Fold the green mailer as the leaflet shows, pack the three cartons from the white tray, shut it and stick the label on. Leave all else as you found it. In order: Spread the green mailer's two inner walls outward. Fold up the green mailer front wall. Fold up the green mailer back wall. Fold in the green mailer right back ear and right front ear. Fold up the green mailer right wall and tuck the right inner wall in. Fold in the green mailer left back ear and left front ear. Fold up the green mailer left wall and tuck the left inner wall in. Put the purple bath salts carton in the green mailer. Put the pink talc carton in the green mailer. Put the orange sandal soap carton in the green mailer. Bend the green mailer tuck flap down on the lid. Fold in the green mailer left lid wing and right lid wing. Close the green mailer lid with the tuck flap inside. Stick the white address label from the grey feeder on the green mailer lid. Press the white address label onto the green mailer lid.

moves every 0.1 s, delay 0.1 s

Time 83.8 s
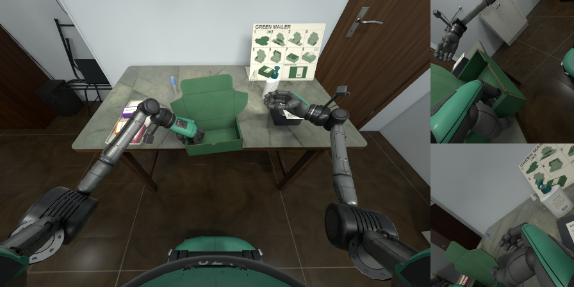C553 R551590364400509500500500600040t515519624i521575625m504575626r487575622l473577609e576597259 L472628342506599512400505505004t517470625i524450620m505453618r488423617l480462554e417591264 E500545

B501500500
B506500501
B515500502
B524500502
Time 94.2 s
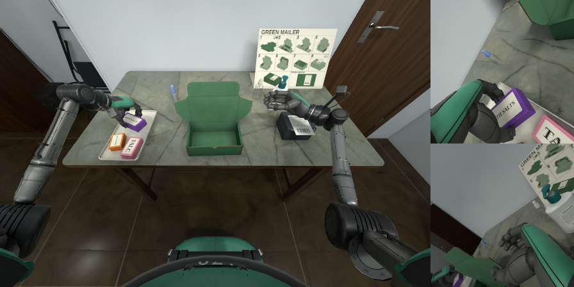C553 R551590364400509500500500600040t515519624i521575625m504575626r487575622l473577609e576597259 L410612359484598509449500414050t515487624i523422625m506423625r490458556l478458551e399585255 E500545

L547491479500530499500
L555492481499527499500
L558492482499526499500
L559492483499525499500
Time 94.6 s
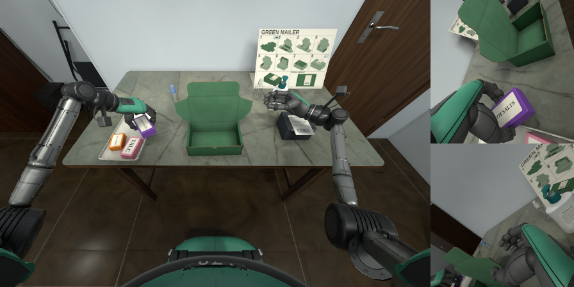C553 R551590364400509500500500600040t515519624i521575625m504575626r487575622l473577609e576597259 L429608350490598515417500444050t515487624i523422625m506423625r490457556l478458551e399585254 E500545

L560493485500523499500
L561495492500518499500e525506519
L562498499500512500500
L562500504500509500500
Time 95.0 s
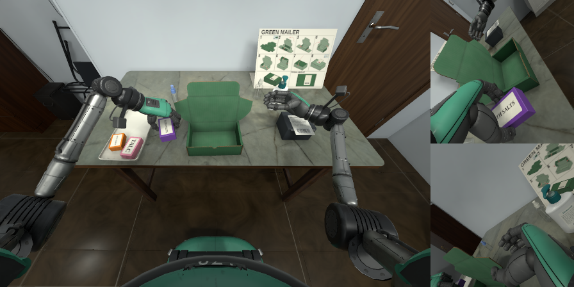C553 R551590364400509500500500600040t515519624i521575625m504575626r487575622l473577609e576597259 L454606345495598517404500474050t515487624i523422625m506423625r490457556l478458551e406587261 E500545

L562500504500508500500
L562500504500508500500
L562499503500508499500
L561499503500508499500
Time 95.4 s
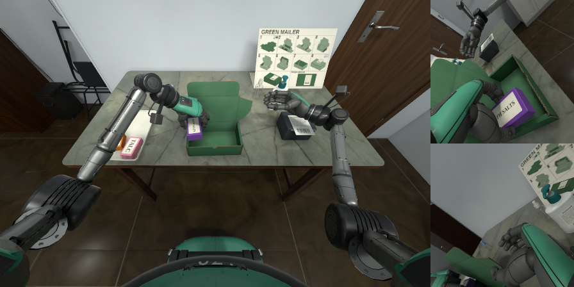C553 R551590364400509500500500600040t515519624i521575625m504575626r487575622l473577609e576597259 L480607347497599517401499486050t515487624i523422625m506423625r490457556l478458551e420587271 E500545

L557502503501508500500
L539511502501505500500e518492511
L518521501e504498502
L503527500
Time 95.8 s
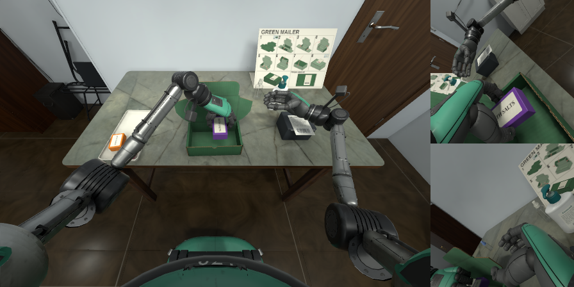C553 R550591364400509500500500600040t515519624i521575625m504575626r487575622l473577609e575597259 L503609348499599517400499496050t515487625i523422625m507423625r490457556l478458551e433584278 E500545

L499529499
L499528500
L500527500
L500521500
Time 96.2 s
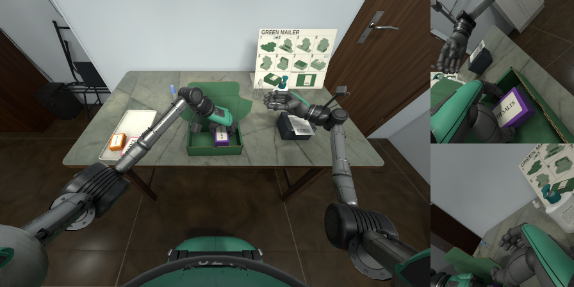C553 R551590364400509500500500600040t515519624i521575625m504575626r487575622l473577609e576597259 L504621349499599517400500496050t515487625i523422625m506423625r490457556l478458551e434586276 E500545

L500513499
L500506500
hold
hold
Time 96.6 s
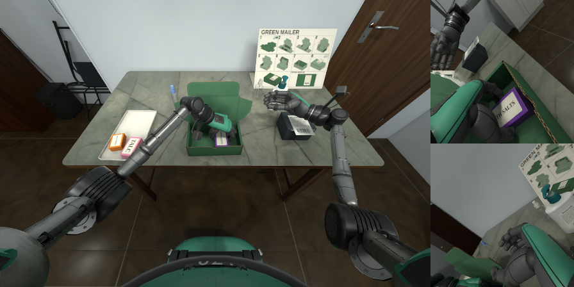C553 R551590364400509500500500600040t515519624i521575625m504575626r487575622l473577609e576597259 L504628349499598517400500496050t515487625i523422625m506423625r490457556l478458551e434588275 E500545

hold
Lt500493499i500503500m500504499
Lt500499500i500500501m500501500
Lt500501500i500499500m500499500
Lt500501500i500498500m500498500
Lt500502500i500498499m500498500
Lt500503500i500497500m500497500
Lt500507500i500493500m500492500r500502504l500501501
Lt500504500r500501503l500502505
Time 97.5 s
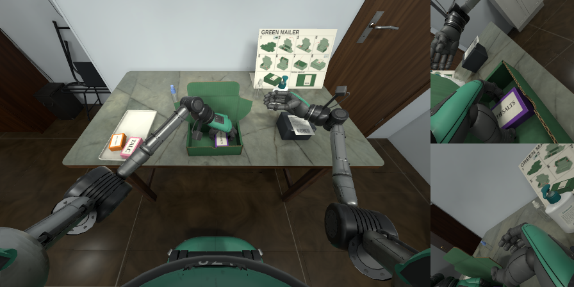C553 R551590364400509500500500600040t515519624i521575625m504575626r487575622l473577609e576597259 L504628349499598517400500496058t516491625i524418625m507419626r490457556l478458551e434588275 E500545

Lr500502507l500501504
Ll500501503
L500491499i500499500r500500504l500500502
L500475499r500500502
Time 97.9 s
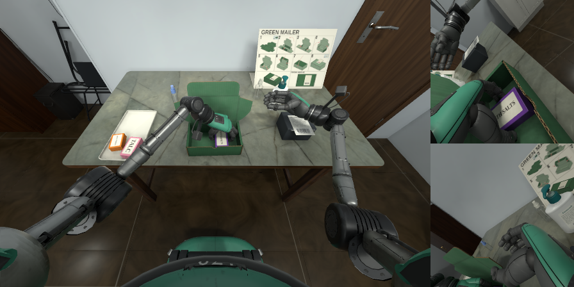C553 R551590364400509500500500600040t515519624i521575625m504575626r487575622l473577609e576597259 L504627349499599517400500496067t515494624i524413625m507412626r490459563l478460556e434588275 E500545

L500463500r500500502l501500502
L500459500
L485467499500499500500l500500502
L460481497500496500500r500501501l500500502
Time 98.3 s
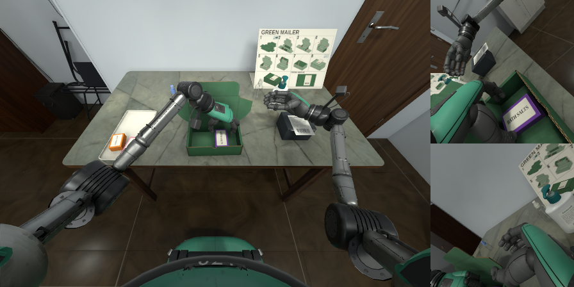C553 R551590364400509500500500600040t515519624i521575625m504575626r487575622l473577609e576597259 L504613349499598518400500496067t515494624i524412625m507412626r490459565l479460558e433585277 E500545

L440493494499494500500
L434496493499494500500l501501501
L434496494500494500500
L435496494500494500500
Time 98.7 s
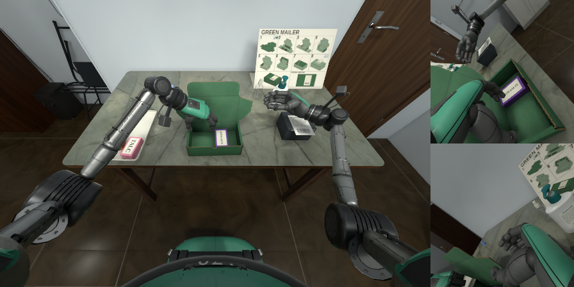C553 R551590364400509500500500600040t515519624i521575625m504575626r487575622l473577609e576597259 L480609346498598518401500488067t515494624i524412625m507412626r490460566l479461560e419586271 E500545

L435496494499494500500
L434496494499494500500
L434498491499499500500
L435503486499507500500
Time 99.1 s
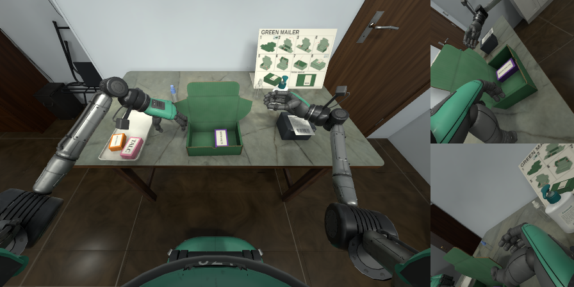C553 R551590364400509500500500600040t515519624i521575625m504575626r487575622l473577609e576597259 L452607343497598518402500480067t515494624i524412625m507412626r490460566l479461560e403584261 E500545

L436506482500513500500
L436507481500515500500
L436507481499515501500
L436508481499515501500
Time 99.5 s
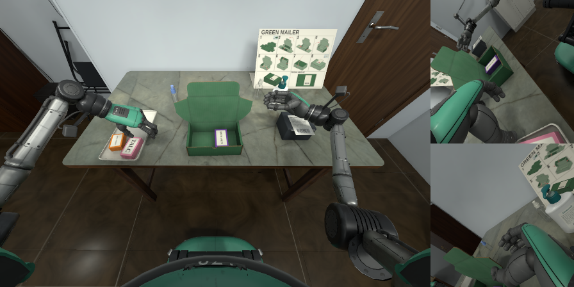C553 R551590364400509500500500600040t515519624i521575625m504575626r487575622l473577609e576597259 L426609336500598518400501498067t515494624i524412625m507412626r490460566l479461560e392579251 E500545

L451515485499512500500
L475527493
L494528498
L501516500
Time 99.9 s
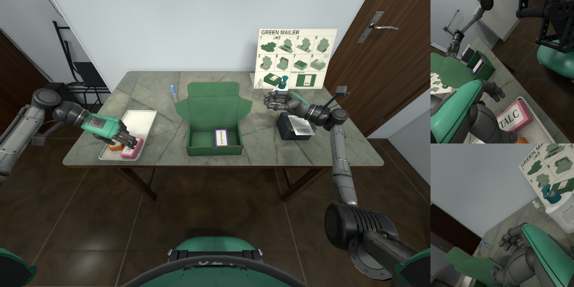C553 R551590364400509500500500600040t515519624i521575625m504575626r487575622l473577609e576597259 L409617331503598517401501511067t515495624i524412625m507412626r490460566l479461560e387576247 E500545

hold
hold
hold
L501506500t500495500i500505500m500505500
L502513500
